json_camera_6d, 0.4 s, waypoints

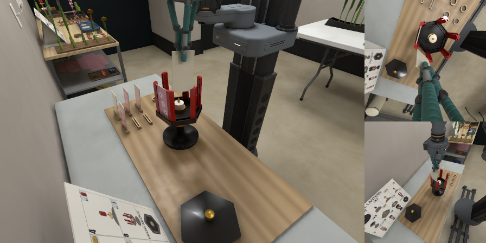R 2 -184 562, -3 78 63, -20 -62 76, 6. Base. Camera 594, -3 -77 -63
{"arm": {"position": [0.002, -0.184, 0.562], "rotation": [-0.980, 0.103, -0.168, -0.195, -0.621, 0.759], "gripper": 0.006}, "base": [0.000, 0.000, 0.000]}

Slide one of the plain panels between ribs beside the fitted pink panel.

{"arm": {"position": [-0.003, -0.136, 0.600], "rotation": [-0.980, 0.146, -0.133, -0.195, -0.616, 0.763], "gripper": 0.000}, "base": [0.000, 0.000, 0.000]}
